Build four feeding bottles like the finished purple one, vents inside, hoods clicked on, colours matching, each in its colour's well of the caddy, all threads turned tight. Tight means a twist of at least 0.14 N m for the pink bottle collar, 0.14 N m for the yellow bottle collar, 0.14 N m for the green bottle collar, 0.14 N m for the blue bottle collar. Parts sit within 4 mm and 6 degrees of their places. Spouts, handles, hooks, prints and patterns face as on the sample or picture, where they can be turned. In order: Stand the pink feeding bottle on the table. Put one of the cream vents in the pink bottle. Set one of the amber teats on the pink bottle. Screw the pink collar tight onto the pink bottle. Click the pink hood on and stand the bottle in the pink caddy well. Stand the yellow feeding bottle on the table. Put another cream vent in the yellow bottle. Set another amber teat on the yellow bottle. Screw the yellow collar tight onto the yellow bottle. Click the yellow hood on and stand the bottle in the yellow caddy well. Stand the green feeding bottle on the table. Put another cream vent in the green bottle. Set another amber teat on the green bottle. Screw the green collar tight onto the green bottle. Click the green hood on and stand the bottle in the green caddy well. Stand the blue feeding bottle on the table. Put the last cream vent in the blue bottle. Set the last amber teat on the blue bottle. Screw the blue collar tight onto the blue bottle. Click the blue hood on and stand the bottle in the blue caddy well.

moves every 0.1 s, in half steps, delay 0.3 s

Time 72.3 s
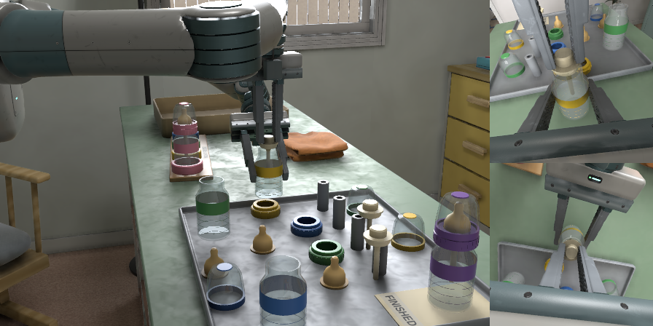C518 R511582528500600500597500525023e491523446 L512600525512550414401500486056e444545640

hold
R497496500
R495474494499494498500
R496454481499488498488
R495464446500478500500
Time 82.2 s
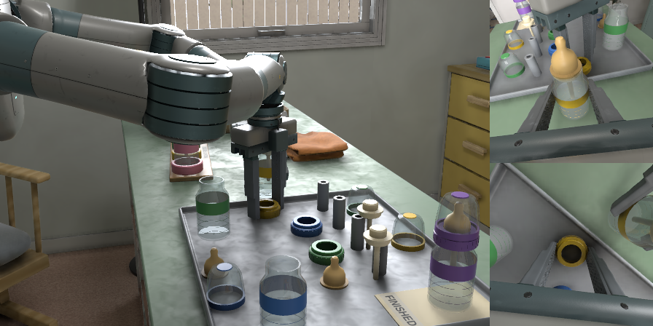C518 R509609502500600499573500568055e481537422 L512600525512550414401500486056e444545640

R498444501500456500500e504460499
R497444502500452500500
R498444504500452500500
R498444507500452500500
R499442508500452500500
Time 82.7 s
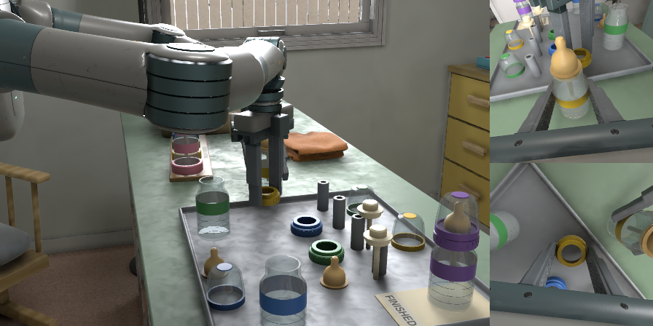C518 R509601502500600500558500582055e482534421 L512600525512550414401500486056e444545640

R499444508500450500500
R499444508498450501500
R498446511498450501500
R498444514500452500500
R498446517500452500500
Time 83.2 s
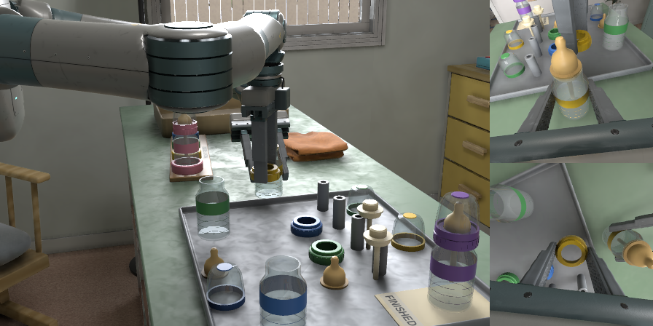C518 R509590503500600500527500596055e482527422 L512600525512550414401500486056e444545640

R499446518500452500500
R500448523500452500500
R499452528500452500500
R501458534500452500500e515472536
R501464542500450500500e516470541
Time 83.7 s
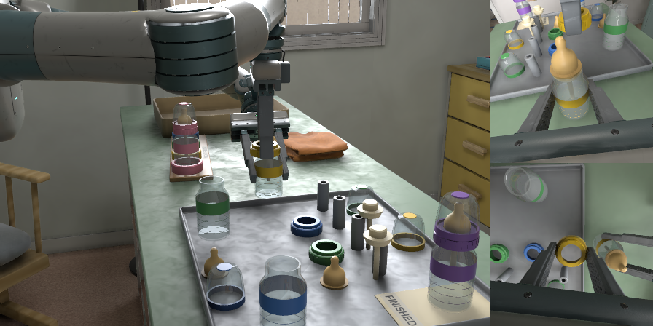C518 R509579506500600500493500600055e484522425 L512600525512550414401500486056e444545640

R501472547500450500500e519474551
R501480552500450500500e519486551
R501486554500452500500
R502492556500452500500
R502502556499452498500
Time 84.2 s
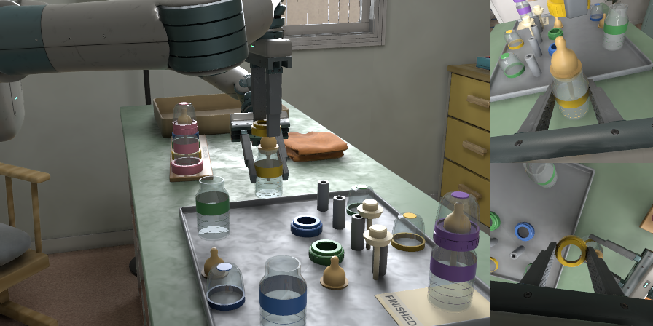C518 R510571513500600500460500592055e487517431 L512600525512550414401500486056e444545640

R502510556500452497500
R502524549502452499500
R502536539502452499500
R500546527500452500500
R499550516500456500500
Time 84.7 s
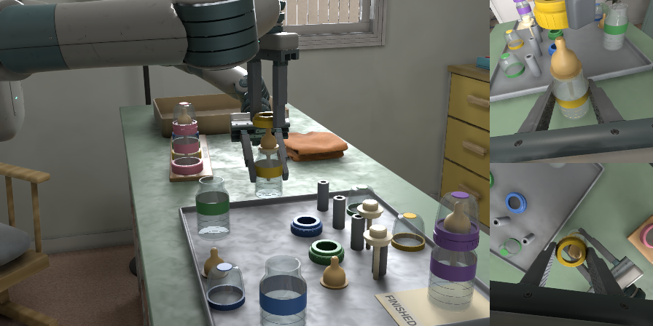C518 R511571524500600499432501574055e490517442 L512600525512550414401500486056e444545640

R497540510500470500500
hold
hold
hold
hold
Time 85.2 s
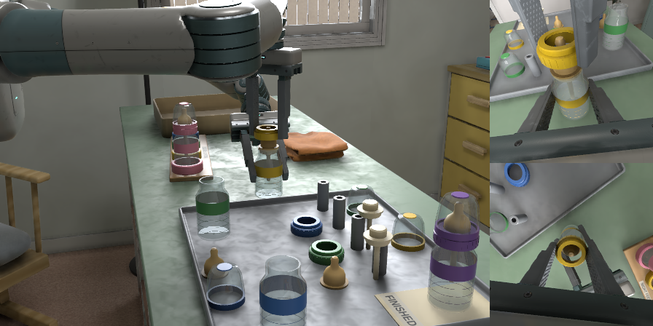C518 R511578528500600500415500552055e492522446 L512600525512550414401500486056e444545640

R500514500
R500528500
R500532500
R498528501
hold
R497510502
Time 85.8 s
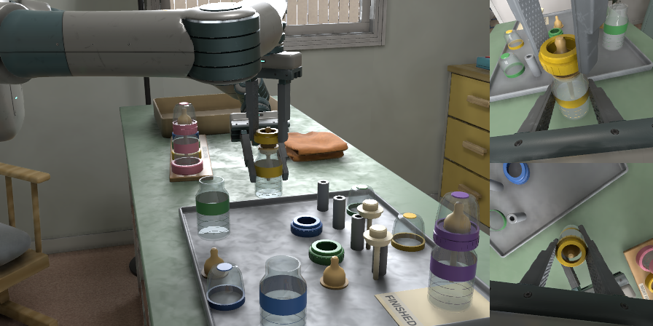C518 R511581529500600500414500550055e492524446 L512600525512550414401500486056e444545640

Re502490506
hold
R498504501
R497506500
hold
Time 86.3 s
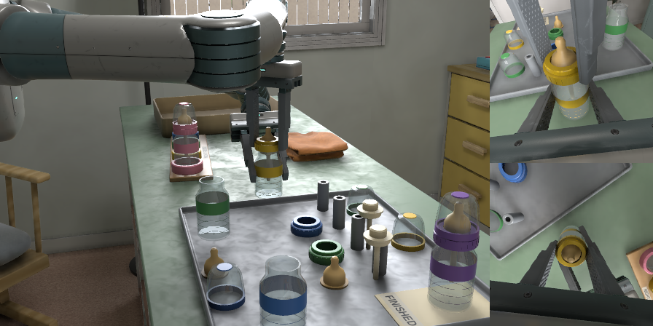C518 R511585529500600500414500550055e492525446 L512600525512550414401500486056e444545640

hold
hold
hold
R498506501
R498510501500506500500
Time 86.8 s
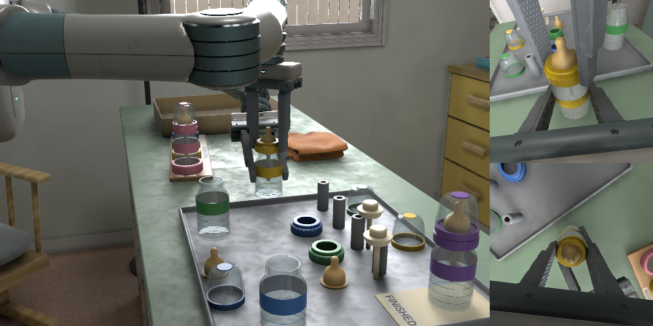C518 R511585529500600500414500550055e492525446 L512600525512550414401500486056e444545640

R498510501500546500500
R497506500500590500500
R497504500500626500500
R497504500500644500500
R497504502500650500500e501500504
R497504502499652498500
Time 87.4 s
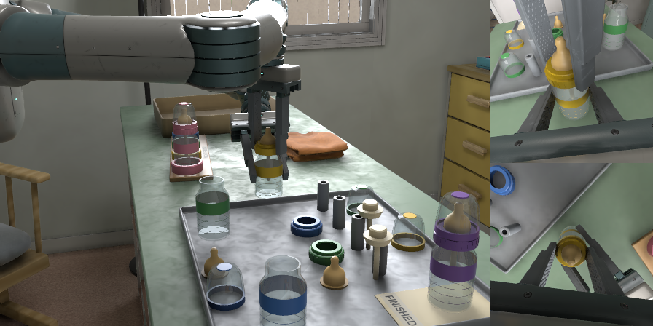C518 R511586529500600500431500572055e492526446 L512600525512550414401500486056e444545640

R497504502499652498500
R497504502500652497500e501500504
R497504502502652499500
R498504501502652499500e500498500
R498504501502652499500
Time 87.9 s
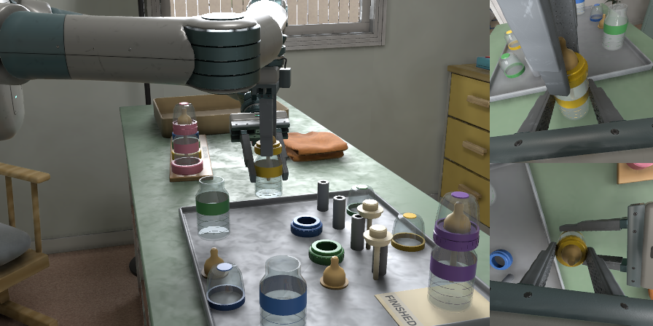C518 R511586529500600499526501597055e492526447 L511600525512550414401500486056e444545640

R497504502500652500500
R497504502499654498500e502496506
R497504502499654498500
R497504502500654497500
R500504503500652497500
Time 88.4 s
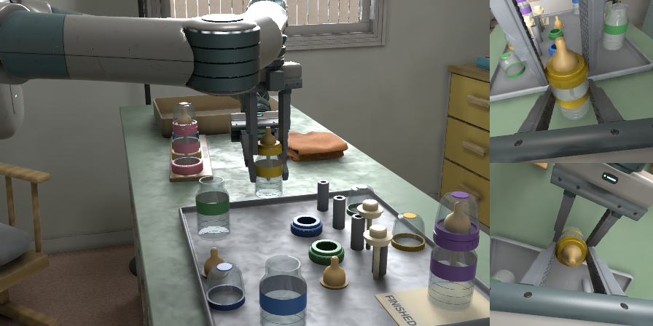C518 R511586529500600500596500527055e491527446 L512600525512550414401500486056e444545640

R500504503502652499500
R500504503502652499500e501500504
R498504501500652500500
R498504501499652498500
R498504501499652498500
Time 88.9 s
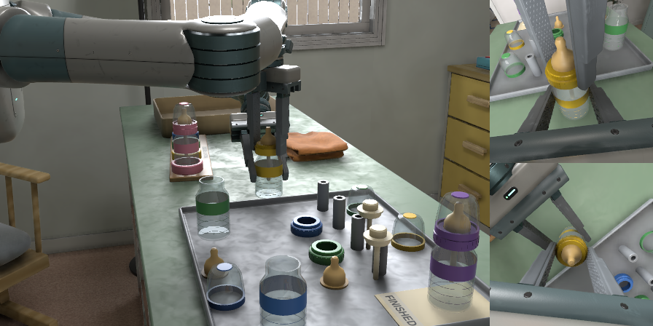C518 R511587529500600500571500430055e492527446 L512600525512550414401500486056e444546640

R498504501499654498500e501500504
R498504501499654498500
R498504501502654499500
R498504501502652499500e501500504
R500504500502644499510
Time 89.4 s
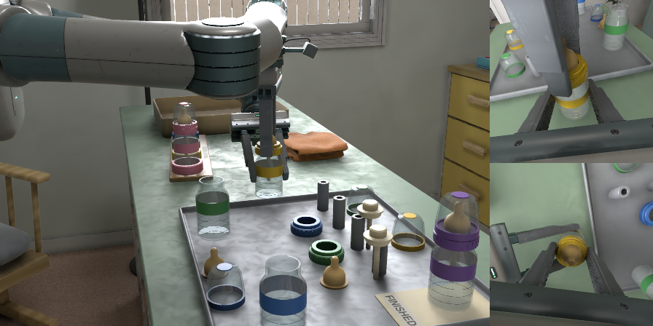C518 R511587529500600500475500403055e492528447 L512600525512550414401500486056e444545640

R500504500500606500508
hold
hold
R497500502500500500500
R497500500500456500500
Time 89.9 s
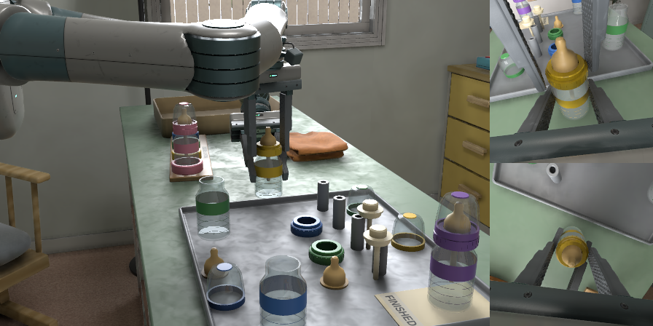C518 R511587529500600500407500462063e491529446 L511600525512550414401500486056e444544640

R497500500500410500500
R497500500500374500500e501490502
R498500501500358500500
R498500501500352500500
R498500501500352500500
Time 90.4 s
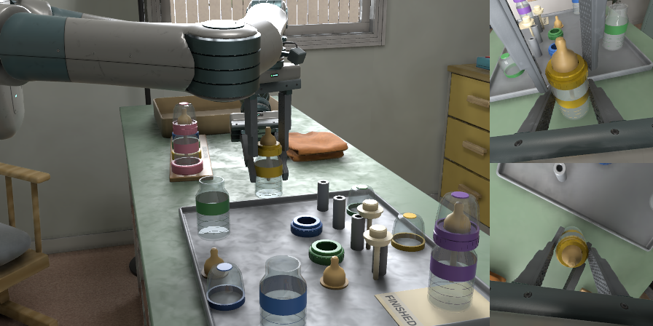C518 R511587529500600500418500443063e491529447 L512600525512550414401500486056e444544640

R497502500500350500500e502490506
R497502500500350500500
R497500500499350498500
R497498500499350498500
R497498500499350498500
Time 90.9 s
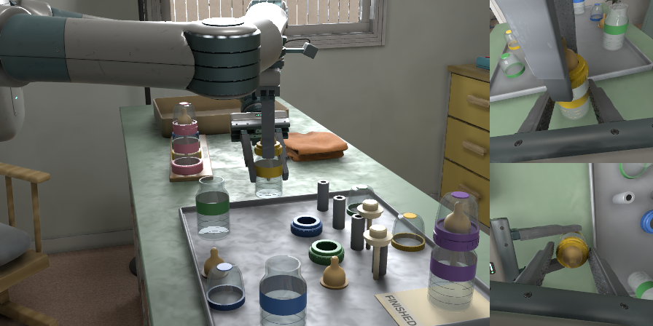C518 R511587529500600500505500400063e491528446 L512600525512550414401500486056e444545640

R498500501500350500500e501494504
R498502501498350501500
R498502501498350501500
R497502500500350500500
R497500500500350500500e501490502
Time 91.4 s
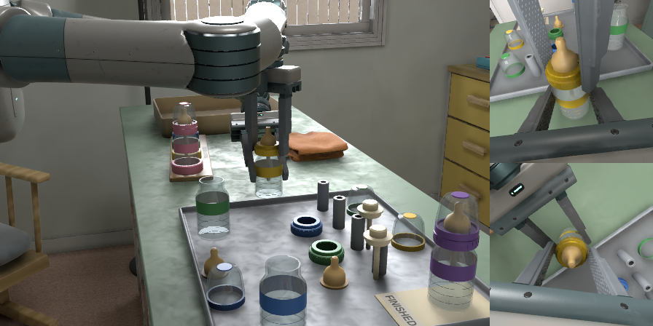C518 R511587529500600500588500453063e491528446 L512600525512550414401500486056e444545640

R497500500500350500500
R497500500500350500500
R498500501500350500500
R498500501500350500500
R497502500500350500500e501494504
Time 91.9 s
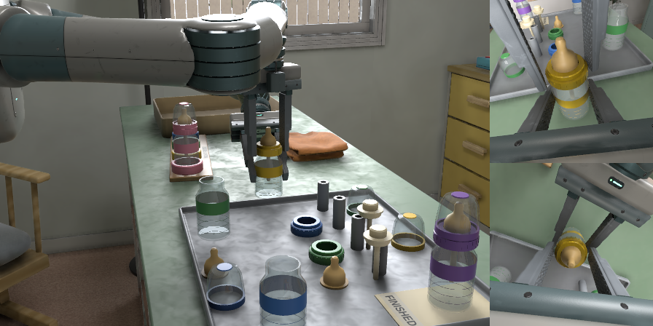C518 R511587529500600500586500552063e492527446 L512600525512550414401500486056e444545640

R497500500500358500500
R497500500500396500500
R497502500500440500500
hold
R498500501500492500489
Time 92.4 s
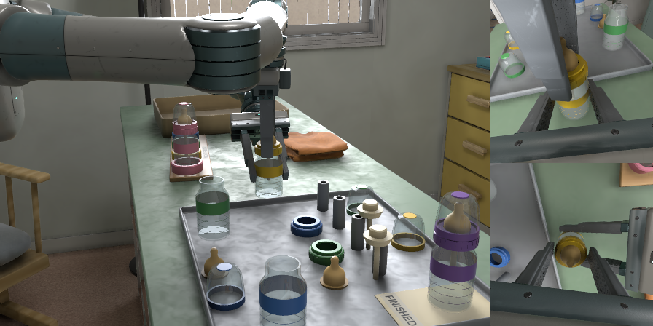C518 R511587529500600500502500600063e492526446 L512600525512550414401500486056e444545640

hold
hold
hold
hold
hold
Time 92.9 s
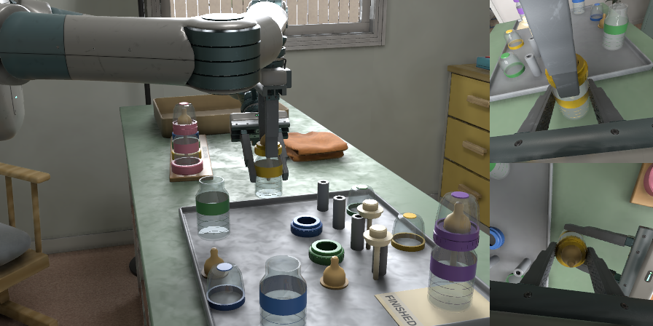C518 R511587529500600500484500599055e492526446 L512600525512550414401500486056e444545640

R498500501502546499500
R498500501502592499500
R498502501502630499500e500498500
R498502501502644499500
R498502501500648500500
R498502501500650500500
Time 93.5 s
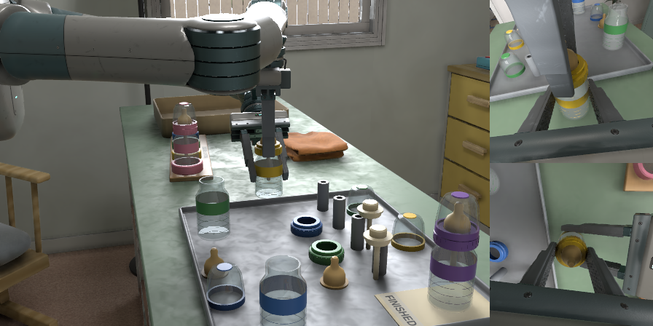C518 R511587529500600500512500599055e492527446 L512600525512550414401500486056e444545640

R498502501500650500500e502494506
R498502501500650497500
R497500502500650497500
R498500501500650497500
R498500501502650499500
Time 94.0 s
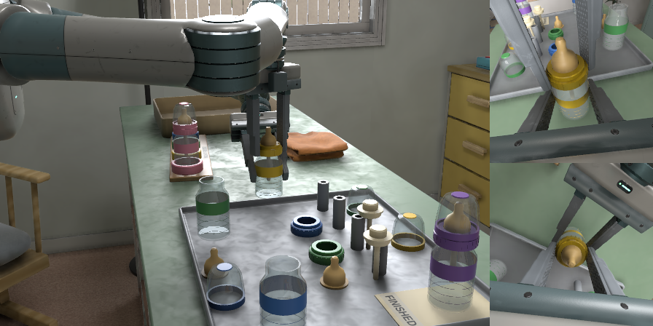C518 R511587529500600500591501542055e491527446 L512600525512550414401500486056e444545640

R498502501502650499500
R498502501502650499500e501498504
R498502501500650500500
R498502501500650500500
R498502501500650500500
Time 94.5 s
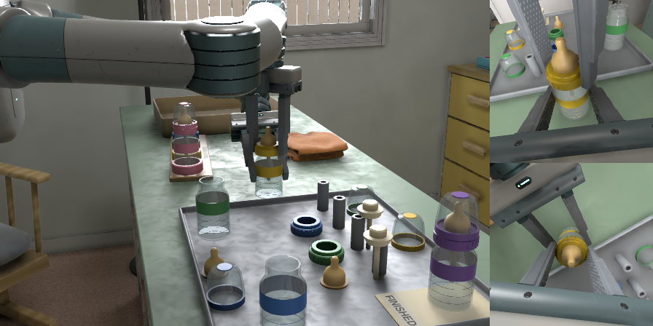C518 R511587529500600500583500444055e491528446 L512600525512550414401500486056e444545640

R498502501502650499500e501500504
R498502501500650497500
R498502501500650497500
R498502501500652500500e502496506 L497502500
R498502501502652499500
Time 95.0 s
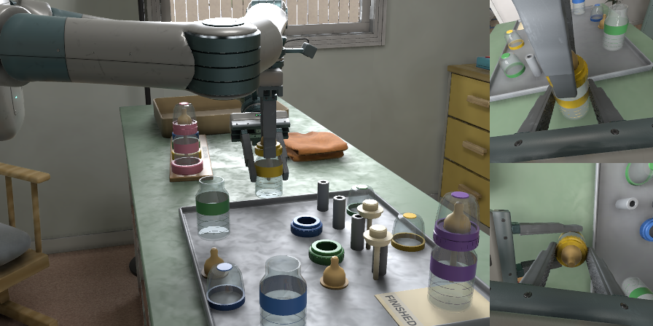C518 R511587529500600500494500400055e491528446 L512600525512550414401500486056e444545640

R498500501502644499500
R498500501502604499500
R498500501500560500500
hold
hold
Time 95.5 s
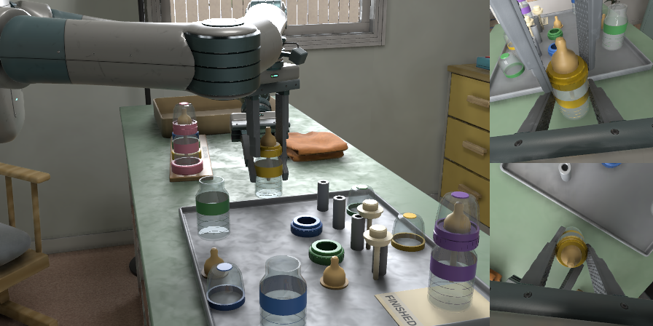C518 R511587529500600500412500452055e491528446 L512600525511550414401500487056e444545640

hold
hold
R498502501502504499512
hold
hold
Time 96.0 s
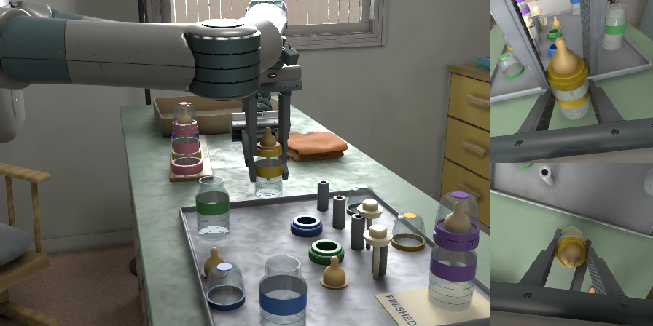C518 R511587529500600499406500467055e492529447 L511600525511550414401500488056e444546640

R497500500500500500500
R499484498
R499452498
R510432487500492500500
R531430464500480500500
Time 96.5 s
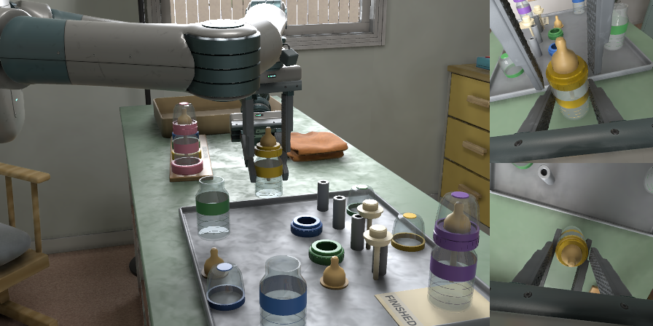C518 R511587529500600500405500468067e491529446 L512600525512550414401500486056e444545640

R551450441500468500500
R566474425500458500500
R573492417499454498500e487486457
R575504416499452498500
R573510415499452498500
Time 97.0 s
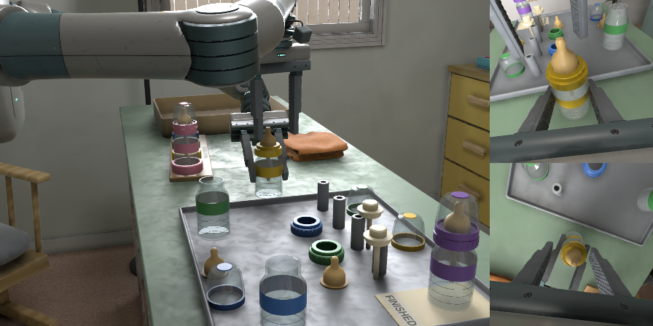C518 R516576523500600500409500458067e491524444 L512600525512550414401500486056e444545640

R573514415499450498500
R573514415500450500500
R573514415500450500500
R575514416499450498500
R575514416499450498500e496496488
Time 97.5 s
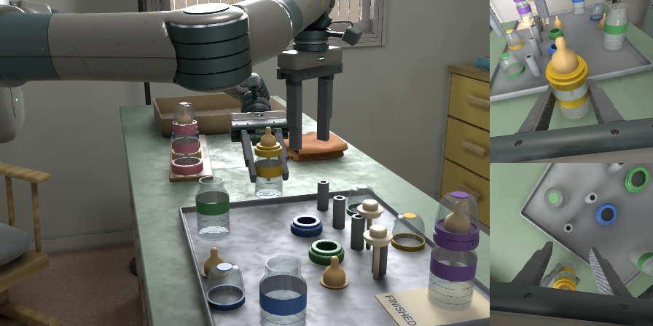C518 R531577506500600500428500430067e488523434 L512600525512550414401500486056e444545640

R575514416499450498500e498496494
R575514416499450498500e500496500
R573520417499450498500e504498505
R573522417499450498500
R571530419499450498500
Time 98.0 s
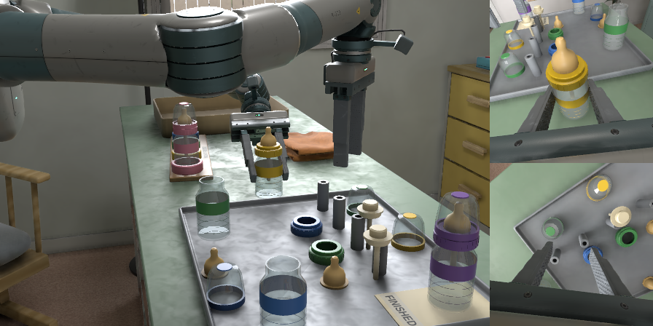C518 R547580489499600500456500410067e486524430 L512600525512550414401500486056e444545640

R570536420499450498500
R563550430499456498500
R551562444499466498500
R533560460
R517540480498490497500
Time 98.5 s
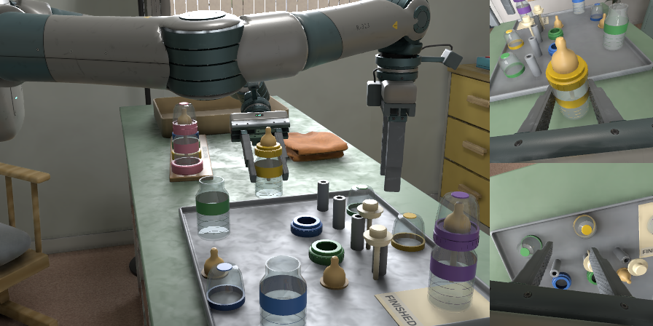C518 R561585473499600500489500401067e487525431 L512600525512550414401500486056e444545640

hold
hold
hold
hold
hold
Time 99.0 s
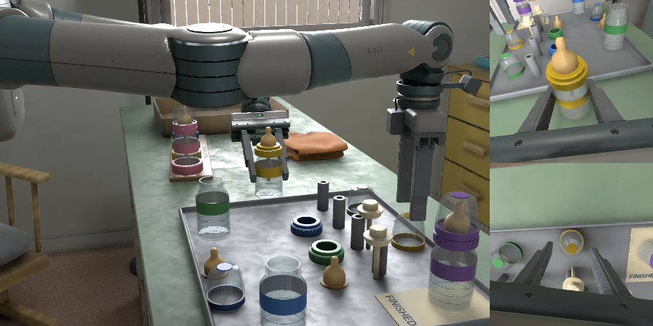C518 R567594466500600500501500400067e488529434 L512600525512550414401500486056e444545640

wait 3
R496510501
R496524498
R496548498
R497566500
R496568501
R497556502
R497538502e505508514
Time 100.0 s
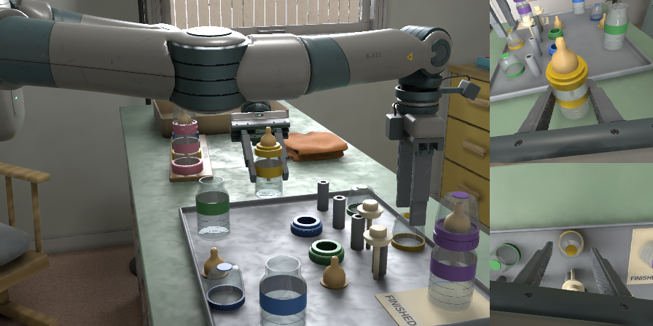C518 R567597466500600499501499400067e487530434 L512600525512550414401500486056e444545640

R498522501e504502512
hold
hold
hold
R496500501500500500475
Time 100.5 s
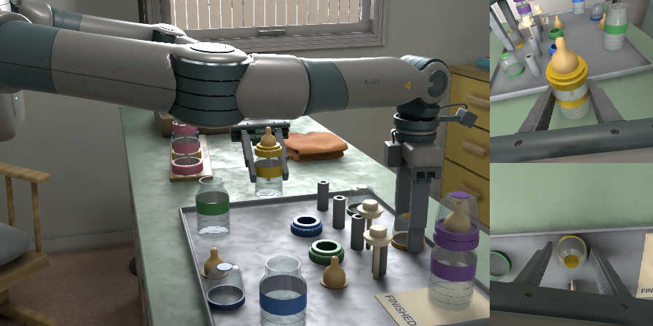C518 R567608466500600499501499400067e487535435 L512600525512550414401500486056e444545640

hold
hold
hold
R497494502
R495466504500496500500
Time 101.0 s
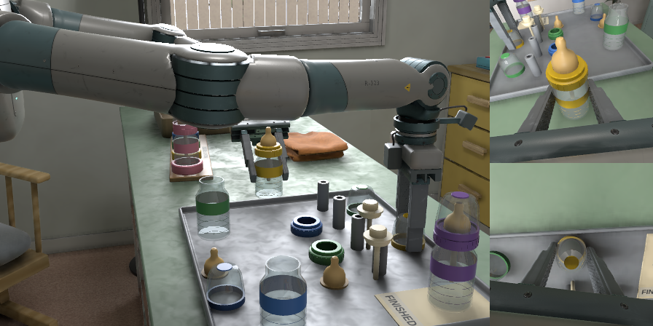C518 R567608466500600499501499400051e487535434 L512600525512550414401500486056e444545640

R490432510500492500500
R478398524502488499500
R462384539500484500500
R443386558500482500500e499444486
R428398574500482503500
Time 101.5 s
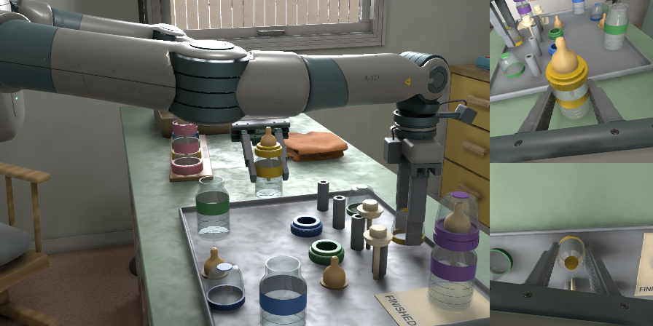C518 R567604466500600500503500400049e487533434 L512600525512550414401500486056e444545640

R416414588500482503500
R408430597501482502500
R403446604501482502500
R400458606501482502500
R398468610501482502500e512480529
